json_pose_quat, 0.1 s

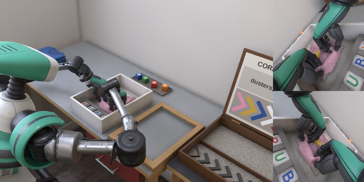R 526 -72 35, -4 7 -100, 85 53 0, 11, tips 15 35 124, 22 62 126, 3 60 124, -13 63 123, -28 64 110. L 527 14 36, -4 -8 -100, -88 48 0, 10, tips 16 -35 124, 22 -62 126, 3 -60 125, -13 -63 123, -29 -64 110. Base. Camera -164 -936 873, 58 59 -56, 72 -69 2
{"right": {"position": [0.526, -0.072, 0.035], "rotation": [0.036, -0.485, -0.873, -0.022], "gripper": 0.011, "thumb": [0.015, 0.035, 0.124], "index": [0.022, 0.062, 0.126], "middle": [0.003, 0.060, 0.124], "ring": [-0.013, 0.063, 0.123], "little": [-0.028, 0.064, 0.110]}, "left": {"position": [0.527, 0.014, 0.036], "rotation": [0.038, 0.508, -0.860, 0.024], "gripper": 0.010, "thumb": [0.016, -0.035, 0.124], "index": [0.022, -0.062, 0.126], "middle": [0.003, -0.060, 0.125], "ring": [-0.013, -0.063, 0.123], "little": [-0.029, -0.064, 0.110]}, "base": [0.000, 0.000, 0.000]}

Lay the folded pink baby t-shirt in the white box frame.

{"right": {"position": [0.527, -0.072, 0.037], "rotation": [0.034, -0.489, -0.871, -0.027], "gripper": 0.031, "thumb": [0.016, 0.024, 0.124], "index": [0.020, 0.070, 0.125], "middle": [0.005, 0.071, 0.125], "ring": [-0.012, 0.067, 0.122], "little": [-0.027, 0.069, 0.109]}, "left": {"position": [0.528, 0.014, 0.038], "rotation": [0.043, 0.508, -0.860, 0.025], "gripper": 0.030, "thumb": [0.015, -0.025, 0.124], "index": [0.020, -0.069, 0.125], "middle": [0.004, -0.071, 0.124], "ring": [-0.013, -0.067, 0.122], "little": [-0.028, -0.069, 0.109]}}
